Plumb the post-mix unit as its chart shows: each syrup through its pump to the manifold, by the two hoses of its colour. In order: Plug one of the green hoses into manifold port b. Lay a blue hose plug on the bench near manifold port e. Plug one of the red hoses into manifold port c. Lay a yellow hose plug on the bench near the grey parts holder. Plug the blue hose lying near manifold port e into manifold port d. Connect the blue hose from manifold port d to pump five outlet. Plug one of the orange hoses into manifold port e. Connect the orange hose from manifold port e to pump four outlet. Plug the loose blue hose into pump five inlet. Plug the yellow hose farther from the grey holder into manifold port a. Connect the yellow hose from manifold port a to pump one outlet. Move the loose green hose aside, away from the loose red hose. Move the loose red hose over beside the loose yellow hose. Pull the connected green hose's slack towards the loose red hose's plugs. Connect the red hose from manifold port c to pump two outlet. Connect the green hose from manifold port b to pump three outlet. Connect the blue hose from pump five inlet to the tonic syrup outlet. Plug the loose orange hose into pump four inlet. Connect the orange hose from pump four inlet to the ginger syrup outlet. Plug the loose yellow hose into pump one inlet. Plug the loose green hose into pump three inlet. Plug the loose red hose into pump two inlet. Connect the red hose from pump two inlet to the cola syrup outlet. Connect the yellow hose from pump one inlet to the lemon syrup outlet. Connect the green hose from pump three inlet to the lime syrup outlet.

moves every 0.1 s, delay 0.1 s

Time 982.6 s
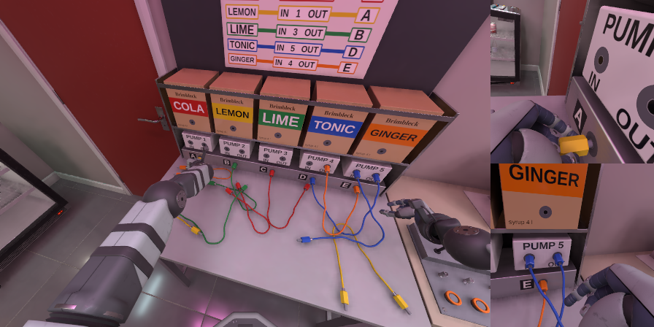C544 R602613320464577553583500556017t513519605i513559605m506536562r492534556e622593223 L444652410526554580597484479000t503462599i512439605m506462553r492464547e453587310 E500545

L495501495t509516504i501503500m500500507r500501506
Lt509516504i500498500m500500504r500500506
L498501494t507515502m500499503r500500507
L496501491501502500500t503507501r500501506
L493502489500503500500t500501500r500501505
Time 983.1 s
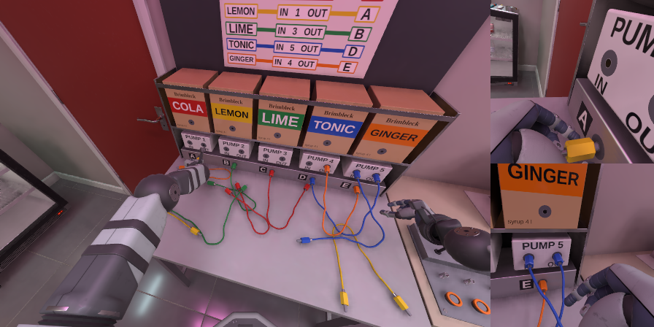C544 R602614320464577553583500556017t513519605i513559605m506536562r492534556e621594222 L442652408527552581596485478017t513481604i513440606m506463560r492466555e449582310 E500545

L492501488500503499500m500500501r500500503
L494500490500502499500e497491501
L496499492500502500500i500501500r500499500
L499499495m500501501
Lr500500499
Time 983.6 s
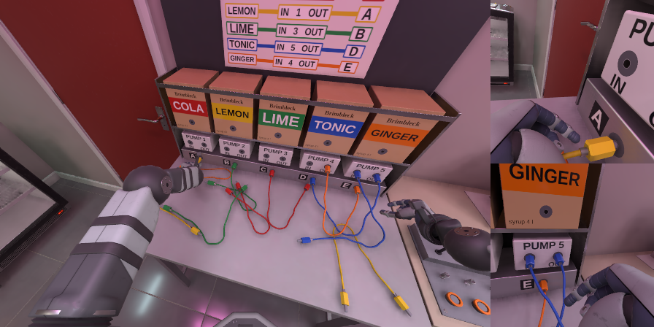C544 R602613320464577553583500556017t513519605i513559605m506536562r492534556e621594222 L440653403531552579595484473016t513481604i513441606m506463561r492466558e447575310 E500545

Lr500500498
hold
L499500499r500500498
L499500499
L499501498
hold
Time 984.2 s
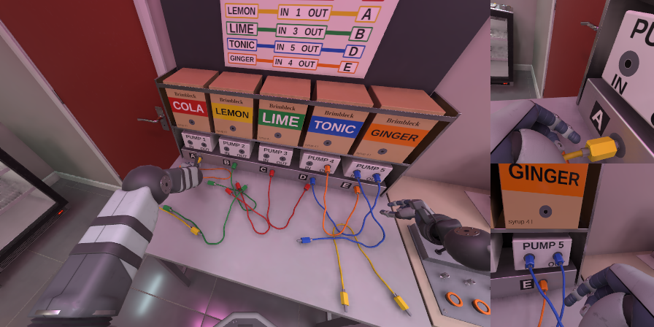C544 R602613320464577553583500556017t513519605i513559605m506536562r492534556e621594222 L439653403531552579595484473016t513481604i513441606m506463562r492466556e446575310 E500545

Lt500497500i500504500
Lt500495500i500506500
Li500506500
Lt500496500i501506500
Lt500496500i501506500
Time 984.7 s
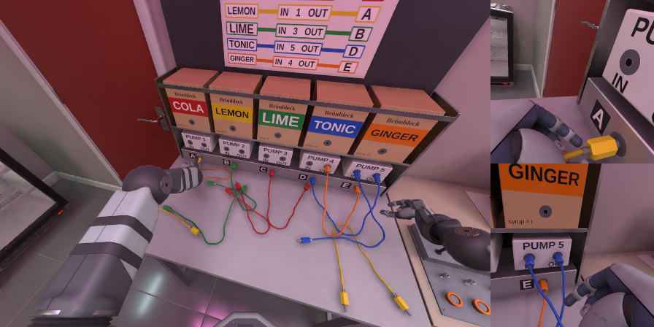C544 R602613320464577553583500556017t513519605i513559605m506536562r492534556e621594222 L439653403531552579595484473008t513476604i513447606m506464562r492466555e446575310 E500545

Lt500496500i501506500
Lt500496500i501506500
L499499499t500496500i501506499
Lt500495500i500501499
Lt500499500i500503499
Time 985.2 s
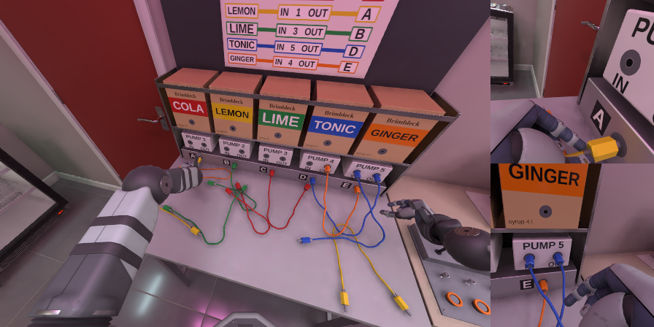C544 R602613320464577553583500556017t513519605i513559605m506536562r492534556e621594222 L439653403531553579595484473000t513471605i514453606m506464562r492466555e446575310 E500545

Lt502481492i504521490m500500499r500500499
Lt505465479i508537476m500500497r500500497
Lt508456467i512544462
Lm500500497r500500498
L500499500m500500497r500500498
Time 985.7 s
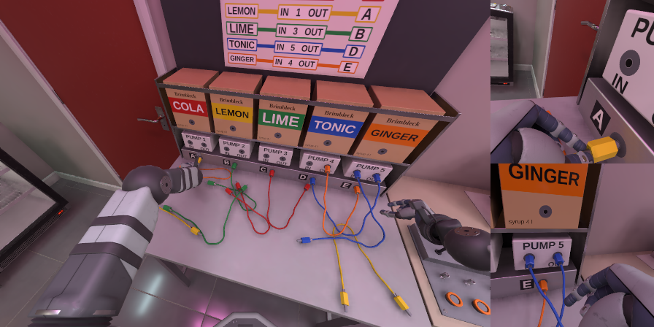C544 R602613320464577553583500556017t513519605i513559605m506536562r492534556e621594222 L439653403531552579595484473000t513469604i514455605m506463560r492466553e446575310 E500545

L502499502t507459470i511542465r500500498
L504499504t505464477i509539473m500500497r500500498
L505498506501500500500t504468483i508534479r500500498
L507498508t505464478i509538474m500500497r500500498
L509498510t506460473i510541468r500499498
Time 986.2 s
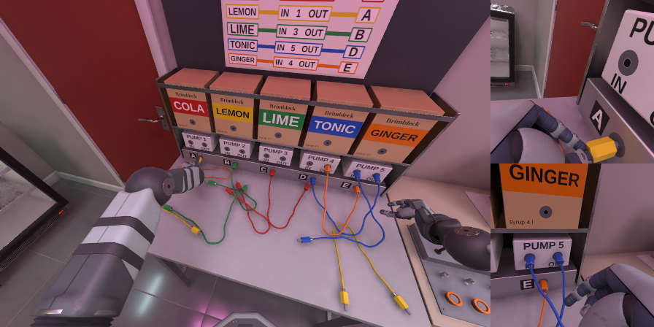C544 R602613320464577553583500556017t513519605i513559605m506536562r492534556e621594223 L440653405530553579595485474000t513470604i514455606m506463555r492466550e447577311 E500545

L510498512t507456469i511544463m500499498r500499498
L511497514t508455466i512545460
L513496515r500499499
L513496516
L513496517r500499499
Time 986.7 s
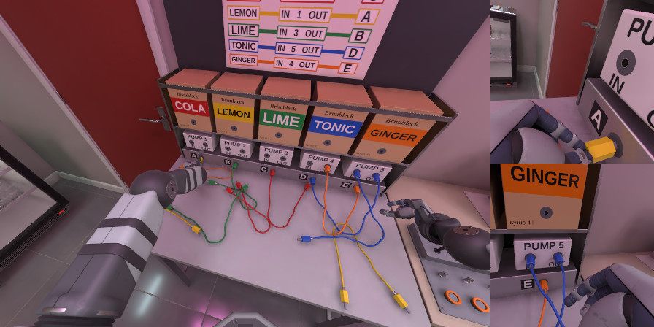C544 R602613321464576553583500556017t513519605i513559605m506536562r492534556e622594225 L441653407529554579596485475000t513468604i514454606m506462553r492465547e449579312 E500545

hold
hold
Li513547459
Lt508459468
Li513550458
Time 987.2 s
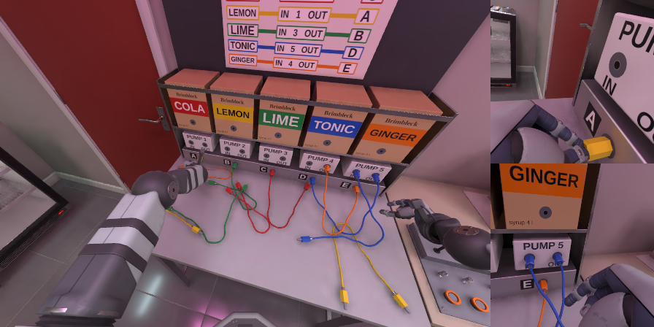C544 R602613321464576553583500556017t513519605i513559605m506536562r492534556e622594225 L442652408529553580596485475000t513463602i513450607m506462553r492464547e450580312 E500545

L510500512
L508500510t507465473i511547466r500500501
L504501506t504480488i507533482m500500502r500501503
L500502502t501507501i502509496m500501506r500500505
L498503499t500519503i500491499m499501508r500502507
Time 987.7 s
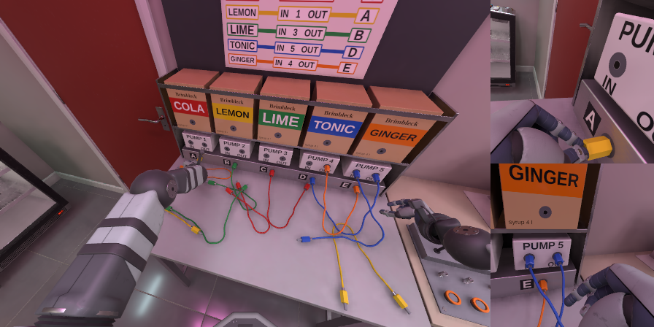C544 R602613320464577553583500556017t513519605i513559605m506536562r492534556e622594224 L441652407529553580596485475000t513464602i513450607m506462554r492465548e449579311 E500545

L498502498t499519502i499488499r500502507
L499501498t499516501i499486499m500500504
L497497495499500500500t500505500r500500504
L495493489498501500500t500499500i500499500m500500501
L493489482496501501500i500502501
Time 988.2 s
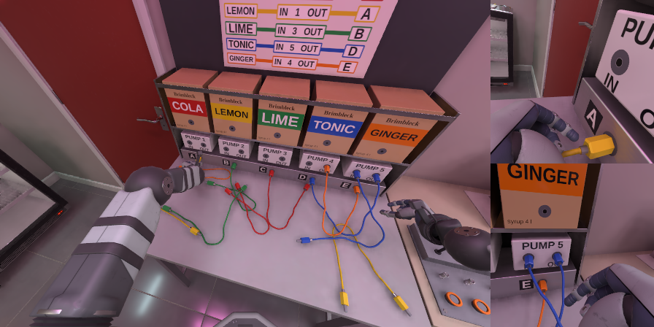C544 R602614320463577553583500556017t513519605i513559605m506536562r492534556e621594222 L440652404530553579595485474020t513483605i513438604m505463562r492467557e447576310 E500545

L493485478495501502500r500500499
L493481473495501502500r500500498
L491479468495500501500
L489477464496500501500e493460490
L489475462
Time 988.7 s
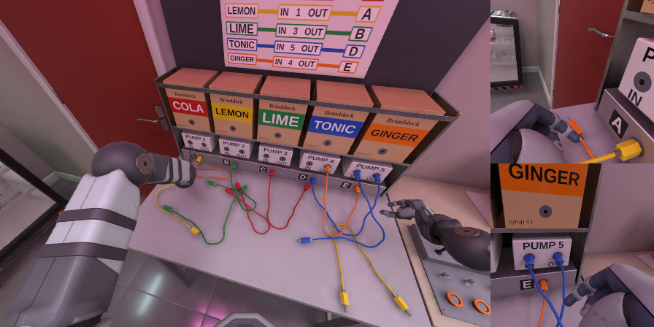C544 R602613320464577553583500556017t513519605i513559605m506536562r492534556e621594222 L436643390530561574595485474017t513481605i513440606m505464562r492466556e443558308 E500545

L488474460499499500500
L489474460499499500500
L489474460
L488474460499499500500
L489477464498499500500
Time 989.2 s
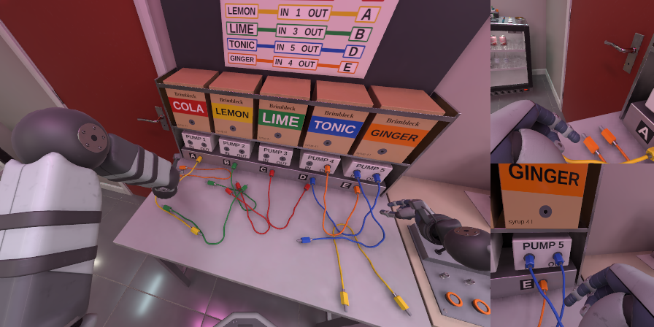C544 R602614320464577553583500556017t513519605i513559605m506536562r492534556e621594222 L430629369529562573596485475016t513481605i513440606m505464562r492466556e437537299 E500545

L492482472
L494489482
hold
L499499499
hold
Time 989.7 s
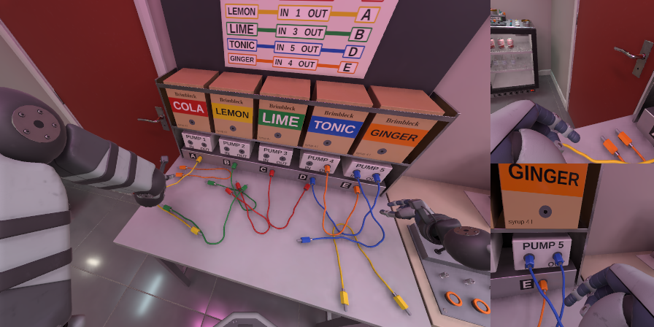C544 R602613320464577553583500556017t513519605i513559605m506536562r492534556e621594223 L427623359528563572596485476016t513481605i513440606m505464562r492466556e434527292 E500545

hold
B499497500
B497487500
B493474500
B491467499
